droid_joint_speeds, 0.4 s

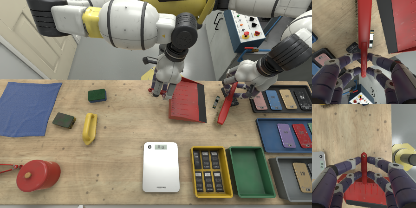R joints 121 25 -98 102 110 -101 -95, 618 -164 109, 9 -23 -97, -98 17 -13, 16, tips 29 -20 234, 29 21 234, -29 21 234, -29 -20 233. L joints 114 34 -96 91 -61 103 -66, 644 235 92, -19 2 -98, -57 -82 10, 16, tips 29 20 233, 29 -22 234, -29 -21 234, -29 20 233. Torso joints 463. Camera 989 -240 784, -41 6 -91, 14 99 1

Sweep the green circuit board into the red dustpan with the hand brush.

[0.00, -0.01, 0.00, 0.00, 0.00, -0.01, 0.01, 1.00, 0.000, 0.000, 0.000, 0.000, 0.000, 0.000, 0.000, 0.000, 0.000, 0.000, 0.000, 0.000, -0.01, 0.01, 0.00, 0.02, -0.01, -0.01, -0.01, 0.99, 0.000, 0.000, 0.000, 0.000, 0.000, 0.000, 0.000, 0.000, 0.000, 0.000, 0.000, 0.000, 0.000]
